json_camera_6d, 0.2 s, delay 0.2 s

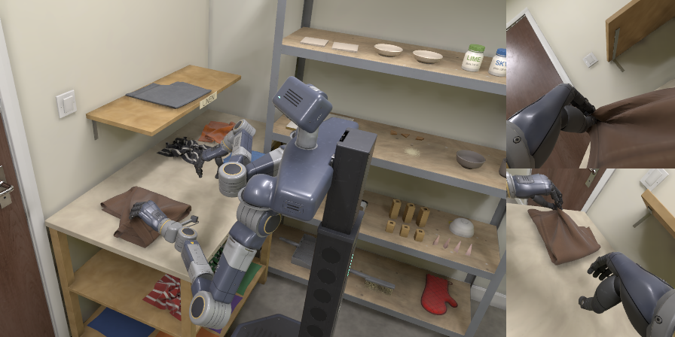R -178 26 1719, -16 85 50, -99 -11 -12, 50, tips 15 14 125, 21 79 126, 4 79 125, -13 80 122, -27 82 110. L -414 160 1544, -76 14 63, 35 91 22, 0, tips 11 -40 124, 21 -49 125, 3 -53 127, -13 -47 122, -28 -49 109. Base. Camera 1837, 7 -86 -50
{"right": {"position": [-0.178, 0.026, 1.719], "rotation": [0.047, 0.509, -0.860, -0.986, -0.113, -0.121], "gripper": 0.050, "thumb": [0.015, 0.014, 0.125], "index": [0.021, 0.079, 0.126], "middle": [0.004, 0.079, 0.125], "ring": [-0.013, 0.080, 0.122], "little": [-0.027, 0.082, 0.110]}, "left": {"position": [-0.414, 0.160, 1.544], "rotation": [0.542, -0.392, 0.743, 0.355, 0.908, 0.221], "gripper": 0.000, "thumb": [0.011, -0.040, 0.124], "index": [0.021, -0.049, 0.125], "middle": [0.003, -0.053, 0.127], "ring": [-0.013, -0.047, 0.122], "little": [-0.028, -0.049, 0.109]}, "base": [0.000, 0.000, 0.000]}

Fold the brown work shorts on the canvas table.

{"right": {"position": [-0.178, 0.026, 1.718], "rotation": [0.047, 0.509, -0.859, -0.986, -0.113, -0.121], "gripper": 0.050, "thumb": [0.015, 0.015, 0.125], "index": [0.021, 0.080, 0.126], "middle": [0.004, 0.079, 0.125], "ring": [-0.013, 0.079, 0.122], "little": [-0.027, 0.082, 0.110]}, "left": {"position": [-0.415, 0.158, 1.543], "rotation": [0.652, -0.335, 0.680, 0.337, 0.932, 0.137], "gripper": 0.000, "thumb": [0.020, -0.079, 0.103], "index": [0.019, -0.028, 0.115], "middle": [0.005, -0.039, 0.119], "ring": [-0.013, -0.047, 0.122], "little": [-0.028, -0.049, 0.109]}, "base": [0.000, 0.000, 0.000]}
